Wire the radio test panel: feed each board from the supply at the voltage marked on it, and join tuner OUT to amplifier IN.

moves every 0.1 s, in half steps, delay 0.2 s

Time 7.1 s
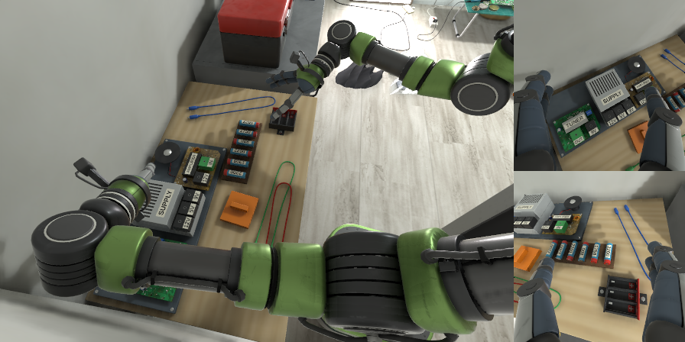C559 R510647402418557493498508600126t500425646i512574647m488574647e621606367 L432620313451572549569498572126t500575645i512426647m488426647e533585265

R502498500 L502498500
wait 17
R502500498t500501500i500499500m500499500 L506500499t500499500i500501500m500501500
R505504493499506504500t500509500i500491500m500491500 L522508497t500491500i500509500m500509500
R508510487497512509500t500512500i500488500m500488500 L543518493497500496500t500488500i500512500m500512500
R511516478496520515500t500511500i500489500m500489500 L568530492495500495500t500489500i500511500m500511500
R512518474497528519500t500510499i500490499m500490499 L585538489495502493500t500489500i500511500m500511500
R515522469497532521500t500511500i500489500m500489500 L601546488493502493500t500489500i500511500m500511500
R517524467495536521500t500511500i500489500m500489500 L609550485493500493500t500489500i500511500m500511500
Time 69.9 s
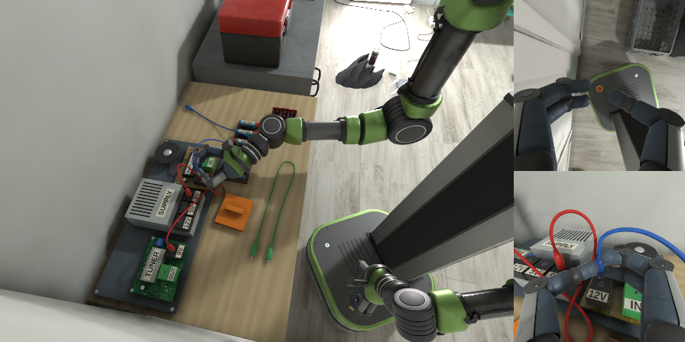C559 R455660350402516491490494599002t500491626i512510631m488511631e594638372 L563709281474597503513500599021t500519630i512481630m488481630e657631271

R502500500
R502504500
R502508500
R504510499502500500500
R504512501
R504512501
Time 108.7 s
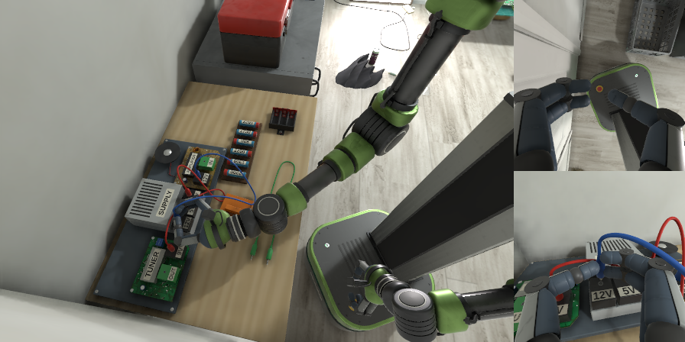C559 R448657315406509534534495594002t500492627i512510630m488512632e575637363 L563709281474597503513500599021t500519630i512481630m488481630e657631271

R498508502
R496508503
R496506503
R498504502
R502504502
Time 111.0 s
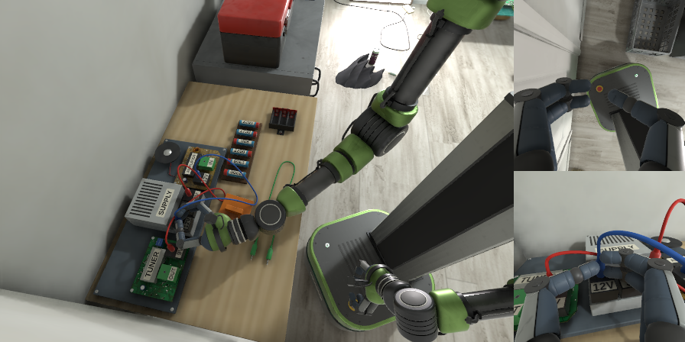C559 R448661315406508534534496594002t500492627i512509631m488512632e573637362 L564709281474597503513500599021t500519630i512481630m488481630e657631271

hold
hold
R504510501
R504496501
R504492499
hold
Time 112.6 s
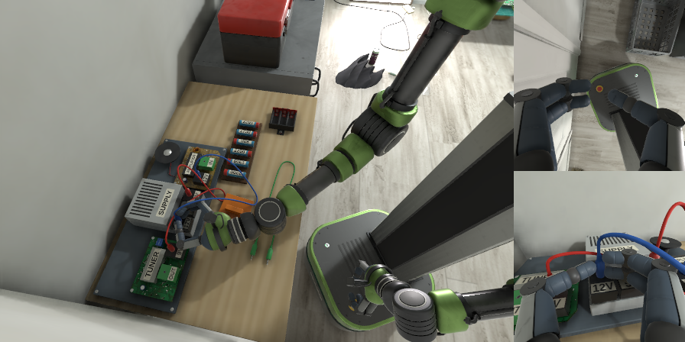C559 R448661315406509534533495594016t500483629i512516630m488516630e574637363 L563709281474597503513500599021t500519630i512481630m488481630e657631271

hold
Rt500501500m500499500
R508498499
R521498495
R536494484
R549488474
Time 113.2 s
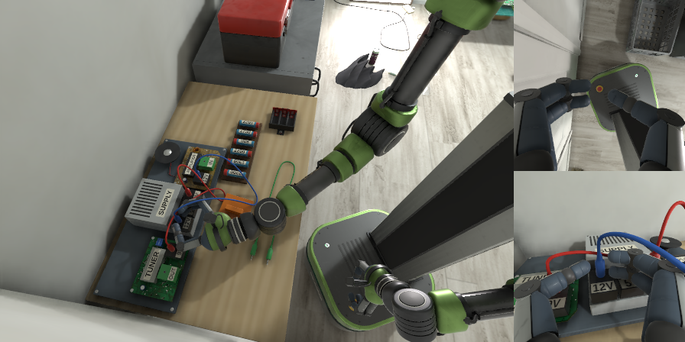C559 R448661315406509534533495594021t500480630i512519630m488519630e574637363 L563709281474597503513500599021t500519630i512481630m488481630e657631271

R562480456
R574472440
R569472439491502497500
R552474456479506493500
R533482477468512489500
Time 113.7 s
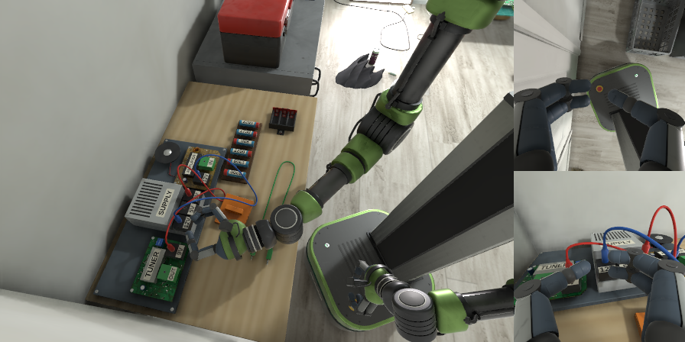C559 R459658308406509534533495594021t500480629i512519630m488518630e579638364 L563709281474597503513500599021t500519630i512481630m488481630e657631271

R525490492463514485500
R524498500461516484500
R525502504461516482500
R527506506463518482500
R528508508463518482500
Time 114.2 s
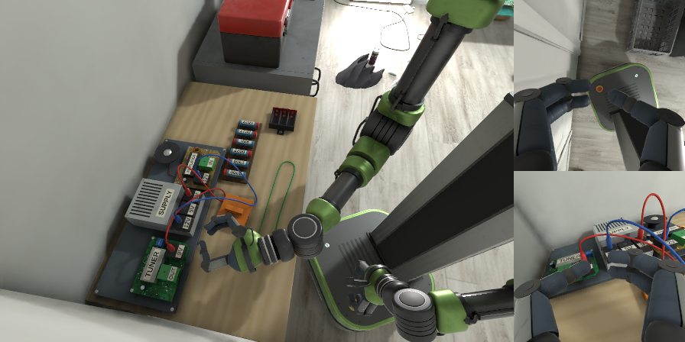C559 R467655302411525537541512590021t500480629i512519630m488518630e580638364 L563709281474597503513500599021t500519630i512481630m488481630e657631271

R530510510465520481500
R530512510464520479500
R530512510464520479500
R530512508464520479500
R530510508466520479500
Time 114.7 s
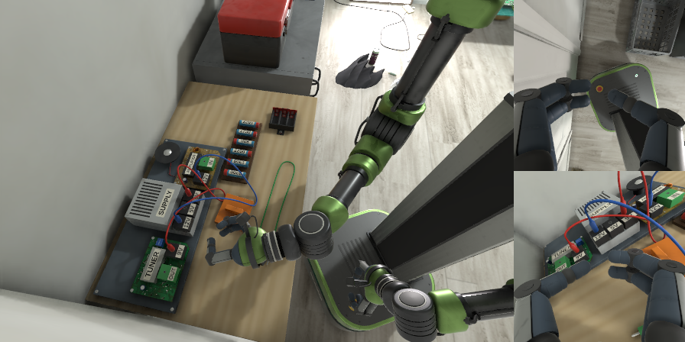C559 R474658304423550538557530576021t500480629i512519630m488518630e581638364 L563709281474597503513500599021t500519630i512481630m488481630e657631271

R529512506466522479500
R527512504466522479500
R527512504466522479500
R527512504466522479500
R527512502468524479500
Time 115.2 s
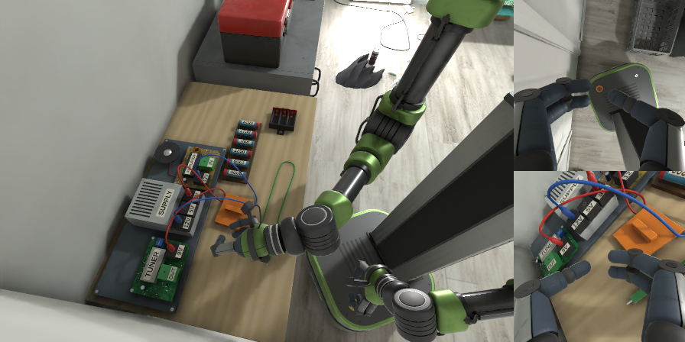C559 R480661305437569534572537559021t500480629i512519630m488518630e581638364 L563709281474597503513500599021t500519630i512481630m488481630e657631271

R526512500468524479500
R524510500468524479500
R524510500468524477500
R524510498470524476500
R524512496470524476500
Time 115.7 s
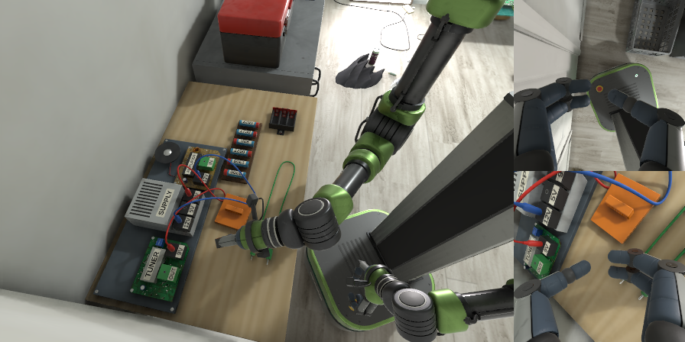C559 R486665305454586524586536536021t500480629i512519630m488518630e580638364 L563709281474597503513500599021t500519630i512481630m488481630e657631271

R522512497470526478500
R522512497470526478500
R519514495470526478500
R519514495470526476500
R517514495472526476500
